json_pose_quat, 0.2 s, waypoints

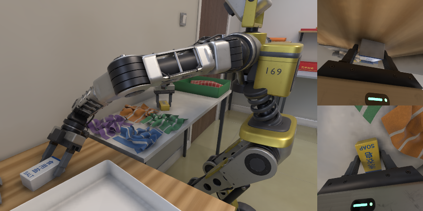R 460 -48 20, 0 0 -100, 67 74 0, 60. L 406 617 22, -8 70 -71, -99 -11 0, 68. Base. Camera -150 805 413, 57 -75 -35, -79 -61 1
{"right": {"position": [0.460, -0.048, 0.020], "rotation": [0.001, -0.362, -0.932, 0.001], "gripper": 0.060}, "left": {"position": [0.406, 0.617, 0.022], "rotation": [0.253, -0.689, 0.616, 0.285], "gripper": 0.068}, "base": [0.000, 0.000, 0.000]}

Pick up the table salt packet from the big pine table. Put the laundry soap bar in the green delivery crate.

{"right": {"gripper": 0.055}, "left": {"position": [0.406, 0.616, 0.022], "rotation": [0.254, -0.689, 0.616, 0.285], "gripper": 0.065}}
